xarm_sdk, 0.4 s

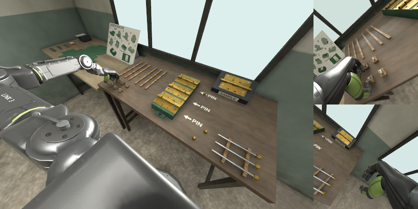R 395 -314 1119, 0 0 -100, 100 0 0, 22, tips 15 28 124, 23 65 125, 6 65 125, -10 40 66, -21 39 59. L 357 616 865, 1 0 -100, -100 0 -1, 16, tips 17 -25 107, 17 -69 108, 7 -44 74, -10 -40 66, -22 -39 59. Base. Head 37 50. Camera 81 47 1320, 51 39 -77, 60 -80 0
right.set_servo_cartesian([394.7, -313.8, 1118.7, -179.9, 0.0, 90.0])
right.set_gripper_position(196)
right.move_thumb(15.1, 28.0, 124.4)
right.move_index(23.5, 65.2, 124.9)
right.move_middle(6.5, 64.9, 125.5)
right.move_ring(-9.7, 40.5, 66.1)
right.move_little(-21.2, 39.3, 59.5)
left.set_servo_cartesian([356.8, 616.4, 865.2, -179.5, 0.0, -89.8])
left.set_gripper_position(141)
left.move_thumb(17.2, -25.4, 106.8)
left.move_index(17.0, -69.0, 107.6)
left.move_middle(6.5, -43.8, 74.5)
left.move_ring(-9.7, -40.2, 65.9)
left.move_little(-21.6, -39.3, 59.0)
base.move(0.0, 0.0, 0.0)
head.move(37.1, 49.9)

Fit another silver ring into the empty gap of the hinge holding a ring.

right.set_servo_cartesian([395.0, -313.6, 1118.7, -179.9, 0.0, 90.0])
right.set_gripper_position(195)
right.move_thumb(15.2, 28.1, 124.4)
right.move_index(23.5, 65.6, 124.7)
right.move_ring(-9.8, 40.6, 65.9)
right.move_little(-20.7, 39.5, 59.2)
left.set_servo_cartesian([356.6, 616.2, 847.8, -179.5, 0.0, -89.9])
left.set_gripper_position(124)
left.move_thumb(17.1, -27.4, 106.3)
left.move_index(17.0, -67.0, 107.1)
left.move_middle(6.5, -43.9, 73.7)
left.move_ring(-9.8, -40.2, 65.8)
left.move_little(-21.4, -39.3, 58.8)
base.move(0.0, 0.2, 0.0)
